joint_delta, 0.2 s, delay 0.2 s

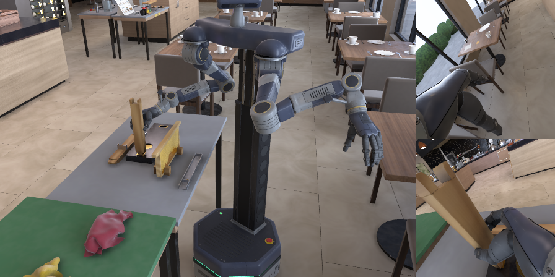R joints -5 -45 36 112 83 -18 7, 338 -362 176, 76 42 -50, 48 -88 0, 44, tips 15 17 124, 24 76 125, 6 76 125, -11 43 56, -22 42 51. L joints 37 76 72 100 -35 -98 -60, 216 659 361, 14 3 -99, -49 -86 -10, 96, tips 15 12 123, 21 -106 124, 4 -106 125, -13 -107 122, -28 -104 102. Torso joints 668. Base. Camera 1295 1019 963, -64 -61 -46, -68 73 -1

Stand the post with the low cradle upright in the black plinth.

R502505492483534505458485t503527494i499487497m500487496r500500500l500500500 B500500500
